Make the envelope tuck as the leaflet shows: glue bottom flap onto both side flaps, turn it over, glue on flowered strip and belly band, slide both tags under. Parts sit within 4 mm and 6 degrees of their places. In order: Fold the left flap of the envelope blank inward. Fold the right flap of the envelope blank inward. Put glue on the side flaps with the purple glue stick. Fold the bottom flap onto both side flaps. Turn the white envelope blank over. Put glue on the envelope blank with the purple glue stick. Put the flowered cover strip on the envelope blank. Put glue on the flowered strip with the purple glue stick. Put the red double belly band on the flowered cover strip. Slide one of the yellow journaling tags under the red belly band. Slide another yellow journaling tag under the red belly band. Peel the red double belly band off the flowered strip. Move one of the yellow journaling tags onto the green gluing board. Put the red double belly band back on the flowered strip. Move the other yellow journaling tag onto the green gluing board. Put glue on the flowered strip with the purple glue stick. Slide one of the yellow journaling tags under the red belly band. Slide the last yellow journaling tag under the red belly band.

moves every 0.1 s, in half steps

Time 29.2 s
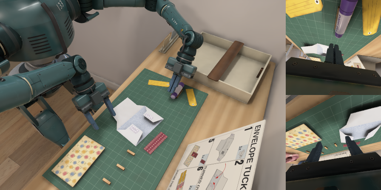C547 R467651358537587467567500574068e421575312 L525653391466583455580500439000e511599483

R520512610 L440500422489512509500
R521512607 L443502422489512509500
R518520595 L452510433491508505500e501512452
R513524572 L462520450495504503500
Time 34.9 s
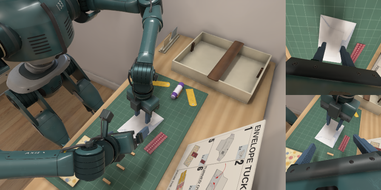C547 R489638338532560573592462491110e394603298 L498658364500600498573499432042e505585437

R486470455570526511500 L501502502500498500540
R485470453572526510500 L500502500500500500540
R484470451572526510500 L499500498500500500540
R484472456567524510500 L499500498500500500537
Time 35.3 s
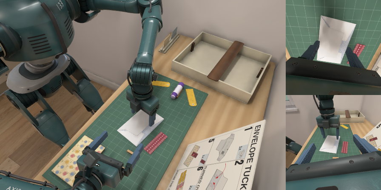C547 R485630325547513587588487454110e387613298 L498658364501600499574499433082e505585437

R490484473542514507500 L500500500
hold
R501500502
R501500502500500500500
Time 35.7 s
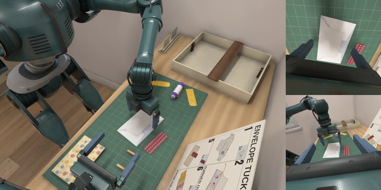C547 R483628322553499585585499447110e384616299 L499658364501600499574499433110e505585437

L500504500
L500518500
L499534498499500503500
L499536498
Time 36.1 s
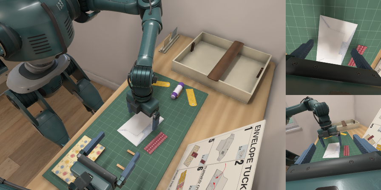C547 R484628322553499585585499447110e384616299 L498662364500600499574499433110e505587436

L500528500
L500518500
L502510499
hold
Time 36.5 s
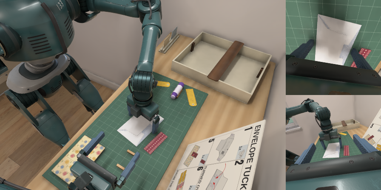C547 R483628322553499585585499447110e384615299 L498666364500600499574500433110e505589436

hold
L500504500500500500487
hold
hold
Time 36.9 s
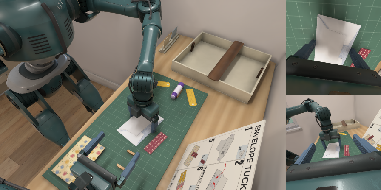C547 R484628322553499585585499447110e384616299 L499666364500600499574500433100e505590435

hold
hold
L501504502500500500497
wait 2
L497488499500498500500
L493474493498494501500
L479476473495486503500
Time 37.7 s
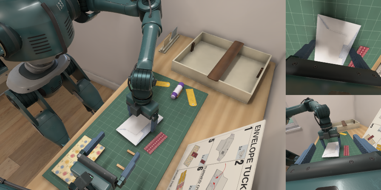C547 R484628322553499585585499447110e384616299 L497663362499600498576499435100e505588436

L465490458493480504500
L464502456493480504500
L473506467496484505500
L487512482
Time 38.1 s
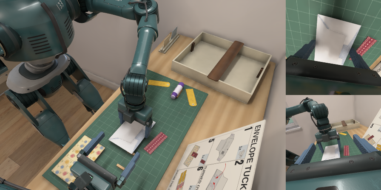C547 R484628322553499585585499447110e384616299 L491663355497600495584500446100e502589430

L494516494498498501505
L500512500
hold
hold
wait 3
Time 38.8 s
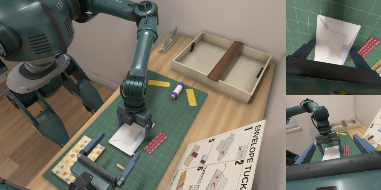C547 R484628322553499585585499447110e384616299 L490665354496600494584500446105e501591429

L500504500
L500506500500500500491
L500506500
hold
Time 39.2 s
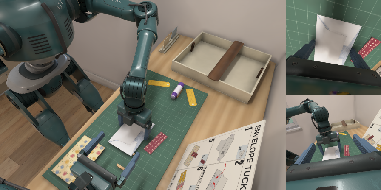C547 R484628322553499585585499447110e384616299 L490666354496600494584500446099e501591429

hold
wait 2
L500482500498500501500
L503462501491500505500
L511452503474498516500
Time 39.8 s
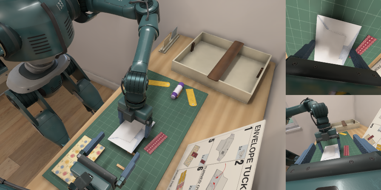C547 R483628322553499585585499447110e384616299 L491660354493599488584499446099e503590431

L518456503458500528500
L523462503448500534500
L523462503444500534500
L521462504444500534500
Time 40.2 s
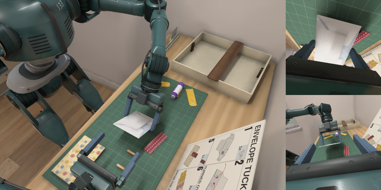C547 R484628322553499585585499447110e384616299 L496651355471583452585499447099e510596453

R504500507e503494498 L521462504444500534500
R525500541e517498501 L523464503444500534500
R547500577e530508507 L522462501444500534500
R559502595e538514512 L522462501445500536500
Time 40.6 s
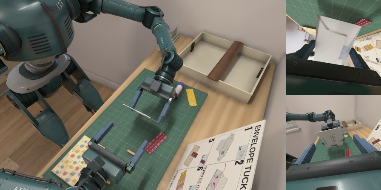C547 R489628331552499585585499448110e387616299 L500644355455552427585499447099e509613469

R557502594e544514515 L522462501445500536500
R556500592e548512517 L519462500444502534500
R553500587 L517464501447502532500
R533500555 L512478500467500523500
